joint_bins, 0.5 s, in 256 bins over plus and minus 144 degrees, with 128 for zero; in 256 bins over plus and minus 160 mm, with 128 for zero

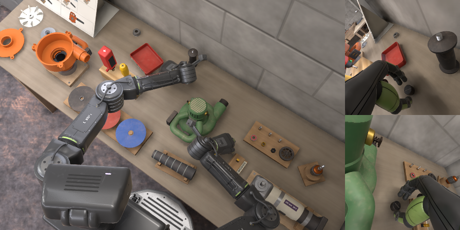R joints 56 29 -79 110 24 -103 101, 466 -119 42, 0 -1 -100, 86 -51 0, 31, tips 14 24 124, 24 70 125, 6 70 125, -10 41 64, -22 40 57. L joints 73 12 -87 49 43 -94 115, 624 209 37, 0 1 -100, -25 -97 -1, 34, tips 15 -21 124, 23 -70 125, 6 -70 125, -10 -39 64, -22 -40 58. Torso joints 449. Base. Camera 92 -218 1363, 27 23 -93, 55 -83 -5

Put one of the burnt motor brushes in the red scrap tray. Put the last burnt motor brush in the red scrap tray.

129 128 130 130 130 125 127 83 128 128 128 128 128 128 128 128 128 128 128 130 129 128 129 130 129 129 131 128 125 128 84 128 128 128 128 128 128 128 128 128 128 127 129 128 129 129 128 128 128 128
